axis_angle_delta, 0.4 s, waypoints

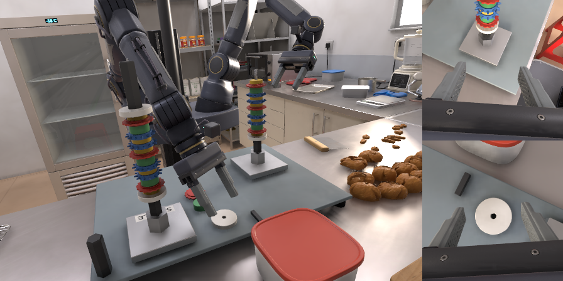R 654 -88 886, 46 26 -85, 50 -87 0, 72. L 395 270 1059, 24 -67 -71, -94 -34 0, 67. Base. Camera 1092 -259 1213, -88 32 -36, 37 92 -8

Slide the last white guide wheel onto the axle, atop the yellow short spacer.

right position: -0.1 0.0 -3.8; rotation: -0.19 -0.36 0.91 0.1
left position: 0.0 0.0 0.0
base: 0.0 0.0 0.0
